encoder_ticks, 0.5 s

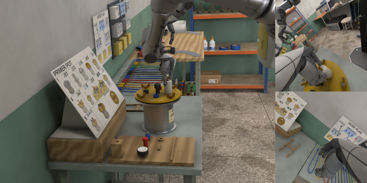R joints 71 95 -71 114 -105 52 -136, 563 -372 302, 0 0 -100, 100 1 0, 44, tips 14 20 134, 26 81 135, 7 81 136, -11 44 71. L joints 109 47 -133 107 -2 27 73, 512 41 220, 1 0 -100, 30 95 0, 16, tips 15 -28 134, 16 -73 135, 7 -48 68, -11 -46 60. Torso joints 811. Base. Camera 365 1464 687, 18 -92 -34, -98 -17 -6
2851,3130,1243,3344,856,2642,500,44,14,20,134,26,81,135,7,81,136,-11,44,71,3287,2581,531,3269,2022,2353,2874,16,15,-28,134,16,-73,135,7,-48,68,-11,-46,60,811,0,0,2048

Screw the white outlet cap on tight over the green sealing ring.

2852,3130,1244,3347,855,2645,503,45,14,21,134,26,81,135,7,81,136,-11,44,71,3250,2406,625,2982,1758,2894,2497,1,16,-46,129,19,-55,130,7,-48,68,-11,-46,60,811,0,0,2048
